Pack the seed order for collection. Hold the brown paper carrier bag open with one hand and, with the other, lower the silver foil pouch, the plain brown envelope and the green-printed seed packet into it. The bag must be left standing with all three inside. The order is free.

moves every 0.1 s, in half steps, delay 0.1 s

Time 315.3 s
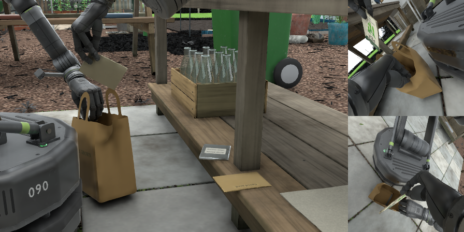C515 R448530513514599510418517445000t503552621i523543623m510562630r490543556l478542551e498488460 L435580534520594473443534575000t513460624i521454624m504453625r488453622l473451609e371480576

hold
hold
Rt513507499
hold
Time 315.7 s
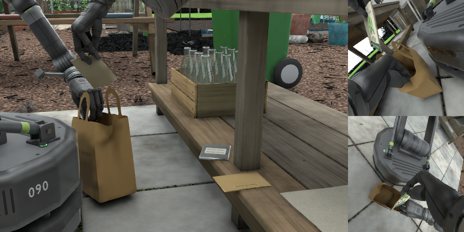C515 R448530513514599510418517445000t503555620i522541622m510564631r490543556l478542551e498488460 L435580534520594473443534575000t513460624i521454624m504453625r488453622l473451609e371480576

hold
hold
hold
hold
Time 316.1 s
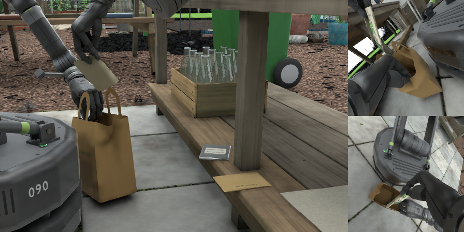C515 R448530513514599510418517445000t504552621i522542622m509563630r490543556l478542551e498488460 L435580534520594473443534575000t513460624i521454624m505453625r488453622l473451609e371480576

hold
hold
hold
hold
